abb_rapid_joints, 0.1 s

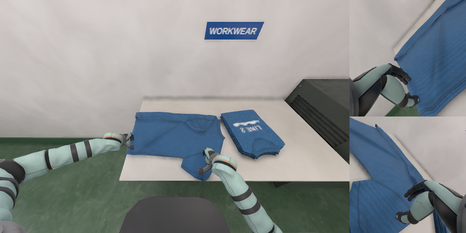R joints -6 17 -26 125 20 -90 56, 347 -165 84, 4 0 -100, 100 1 4, 39, tips 12 14 104, 18 65 105, 4 65 105. L joints 37 59 -66 102 37 -59 88, 460 268 57, 0 0 -100, -100 -1 0, 38, tips 12 -14 104, 18 -65 105, 4 -64 105. Torso joints 357. Base. Head 0 45. Camera 88 1 688, 69 0 -73, 0 -100 0
T_ROB_R: MoveAbsJ [-6.4,17.1,-25.7,125.4,19.9,-89.9,56.0], vmax, fine, tool0;
T_ROB_R: g_MoveTo 38.6;
T_ROB_R: Set_thumb [12.1,13.7,104.2];
T_ROB_R: Set_index [17.9,65.1,105.3];
T_ROB_R: Set_middle [3.7,64.7,104.9];
T_ROB_L: MoveAbsJ [36.8,59.4,-65.9,102.3,37.2,-59.4,88.5], vmax, fine, tool0;
T_ROB_L: g_MoveTo 38.1;
T_ROB_L: Set_thumb [12.0,-13.9,104.1];
T_ROB_L: Set_index [17.7,-64.8,105.0];
T_ROB_L: Set_middle [3.9,-64.5,104.9];
Set_torso [356.7];
Set_base [0.0,0.0,0.0];
Set_head [-0.1,44.9];

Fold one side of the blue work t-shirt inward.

T_ROB_R: MoveAbsJ [-11.0,18.0,-28.9,125.8,15.8,-86.7,57.1], vmax, fine, tool0;
T_ROB_R: Set_thumb [12.0,13.7,104.2];
T_ROB_R: Set_index [18.5,65.0,105.3];
T_ROB_R: Set_middle [3.7,64.4,104.9];
T_ROB_L: MoveAbsJ [34.8,59.4,-65.9,103.1,34.9,-59.3,89.6], vmax, fine, tool0;
T_ROB_L: g_MoveTo 37.9;
T_ROB_L: Set_thumb [11.8,-14.1,104.2];
T_ROB_L: Set_index [17.6,-64.7,105.0];
T_ROB_L: Set_middle [3.9,-64.3,104.9];
Set_base [0.1,0.0,0.0];
Set_head [-0.1,44.8];
